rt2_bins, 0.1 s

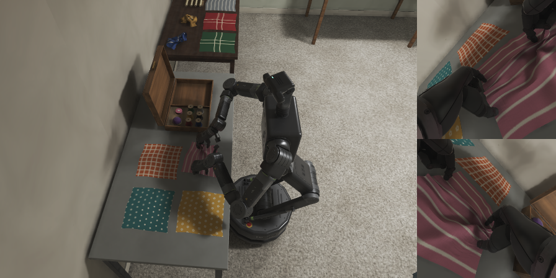R 429 -87 816, 0 0 -100, 98 18 0, 28, tips 15 16 126, 15 75 127, 6 44 73, -10 40 65, -21 39 59. L 435 100 815, 0 0 -100, -98 20 0, 50, tips 15 -1 125, 15 -89 126, 6 -43 75, -10 -40 66, -21 -39 59. Base. Camera 285 1045 2336, 6 -62 -78, -100 -7 -2

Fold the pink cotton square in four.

0 128 128 128 128 128 128 84 128 124 127 129 132 127 128 128 128 128 128 128 128 128 128 128 128 128 128 128 128 82 128 125 130 128 126 128 128 128 128 128 128 128 128 128 128 128 128 128
